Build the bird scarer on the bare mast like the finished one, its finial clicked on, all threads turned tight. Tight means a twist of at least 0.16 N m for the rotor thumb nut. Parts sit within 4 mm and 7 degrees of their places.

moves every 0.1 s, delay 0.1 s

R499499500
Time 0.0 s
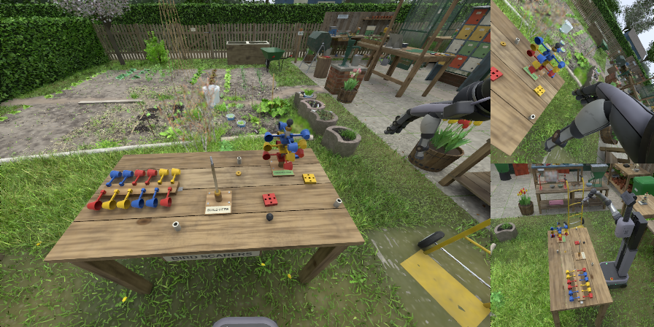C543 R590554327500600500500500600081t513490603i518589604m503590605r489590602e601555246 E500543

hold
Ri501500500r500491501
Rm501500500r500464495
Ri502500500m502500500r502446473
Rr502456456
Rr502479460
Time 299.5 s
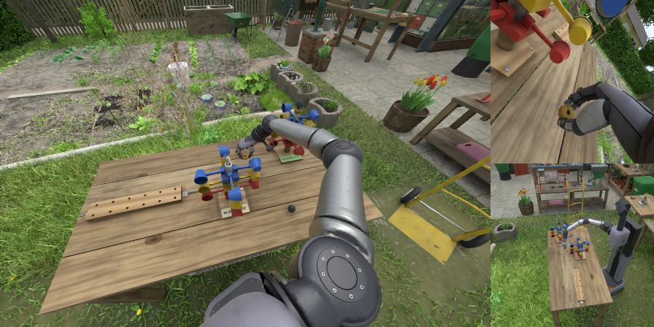C550 R497632375500600501400500499021t512523604i520556605m505557606r492536547e559571316 E467550

R506422468500475500500
R501422464500474500500e510484493
R491424460500473500500
R481428457500472500500
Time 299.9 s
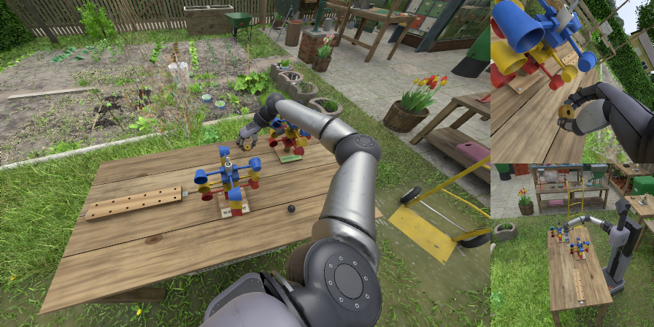C550 R499609366499600501404500474021t512523604i520556605m505557606r492536547e563566314 E467550

R469436454500470500500
R458444451500468500500
R451455451500466500500
R449466452500467500500
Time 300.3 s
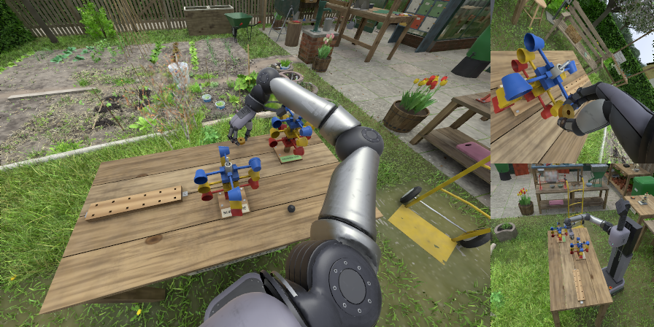C550 R487588350499600501420500441021t512523604i520556605m505557606r492536547e556560316 E467550

R458476457500471500500
R471485462500478501500e479495507
R489493470500485501500
R502500476
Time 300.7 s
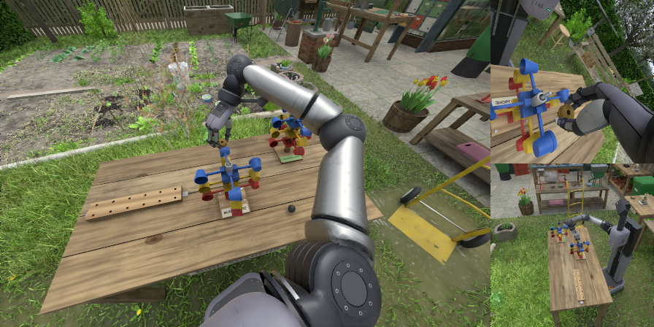C550 R477582339498600501437500422021t512523604i520556605m505557606r492536547e549557319 E467550

R507502485500496500500
hold
R502500496
hold
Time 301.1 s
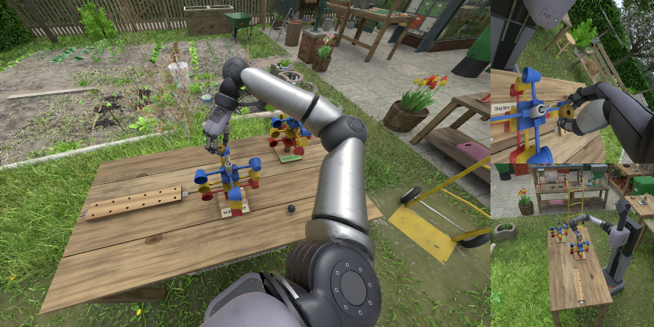C550 R478582335498600501441500419021t512523604i520556605m505557606r492536547e551557318 E467550

hold
R504500496
R509502493500501501500
R513503490
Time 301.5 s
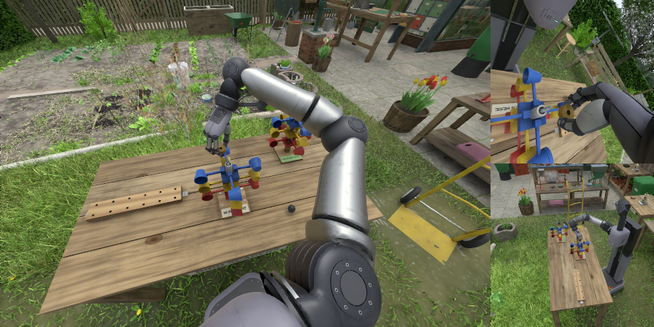C550 R479582334498600501441500419021t512523604i520556605m505557606r492536547e552558318 E467550

R514505489
R511506491
R506508494
R502508497
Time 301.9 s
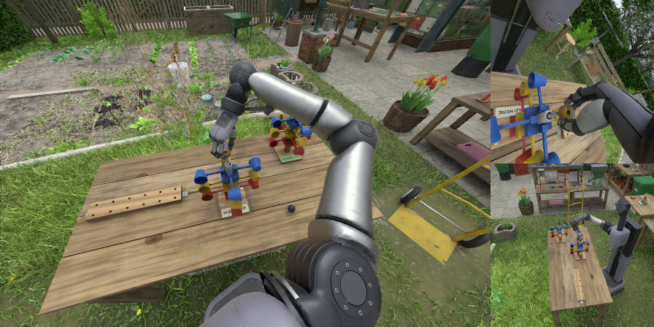C550 R483584331497600501441499420021t512523604i520556605m505557606r492536547e557559316 E467550

R500508499
hold
hold
hold
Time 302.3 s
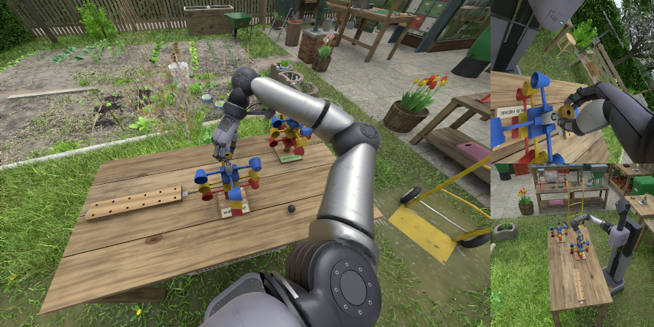C550 R483586331497600501441499420021t512523604i520555605m505557606r492536547e558560316 E467550

hold
R500506498499500499500
R500512498t502517495i498493498m501490496
R500515499
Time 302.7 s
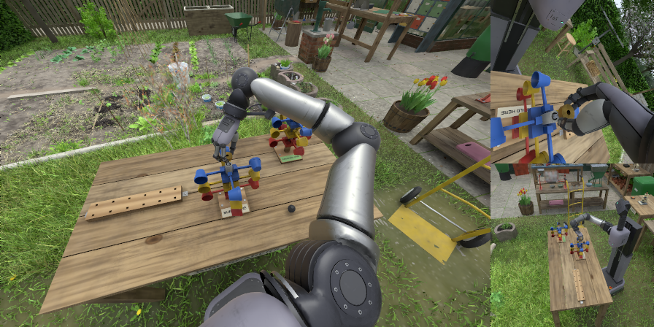C550 R483587331498600500441499420021t512523604i520555605m505557606r492536547e558560316 E467550

R500513499
R500509499
hold
hold
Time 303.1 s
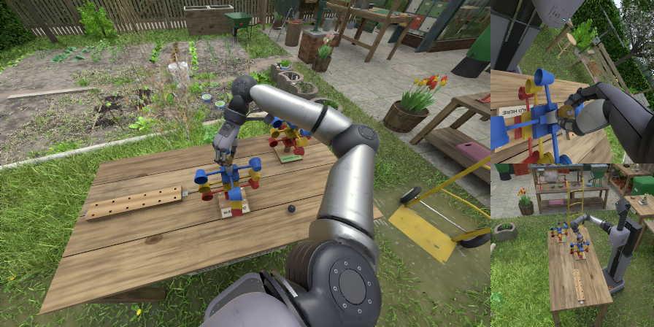C550 R483592331498600500441499420021t512523604i520555605m506557605r492536547e558561316 E467550

R500500498
hold
hold
R500500498500523499500t503519494i499492498m499489495
R499499498500547498500t503521493i499491497m499488495
